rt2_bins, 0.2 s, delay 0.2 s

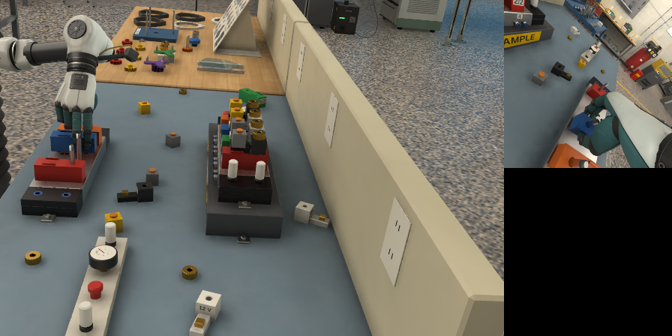R 655 -253 70, -3 -1 -100, 37 -93 0, 26, tips 16 26 124, 24 67 125, 7 67 125, -10 43 56, -22 42 51. Base. Camera 1254 -1217 564, -20 88 -44, 96 27 10

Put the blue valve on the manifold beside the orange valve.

0 128 128 127 128 128 119 226 128 128 128 128 128 128 128 128 128 128 128 128 128 128 128 128 128 128
